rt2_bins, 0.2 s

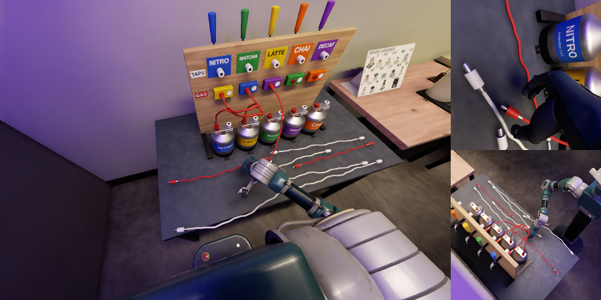R 381 -243 50, 0 -46 -89, 87 44 -23, 54, tips 15 12 124, 23 81 125, 7 82 125, -10 40 66, -21 39 59. Base. Head -16 56. Camera 120 -24 720, 54 -15 -83, -28 -96 0

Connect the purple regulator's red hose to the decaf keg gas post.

0 128 121 121 128 128 128 168 128 136 128 128 120 128 128 120 128 128 128 128 128 128 128 128 128 128 128 128
